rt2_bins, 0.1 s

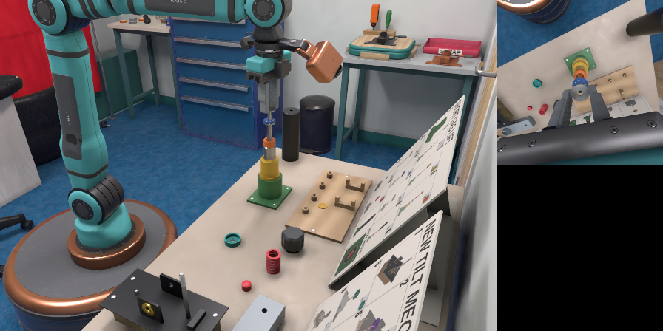R 652 -85 261, -1 0 -100, 48 88 0, 29. Camera 781 -970 606, -18 85 -50, 98 19 -3

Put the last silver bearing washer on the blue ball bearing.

0 128 128 126 128 128 128 211
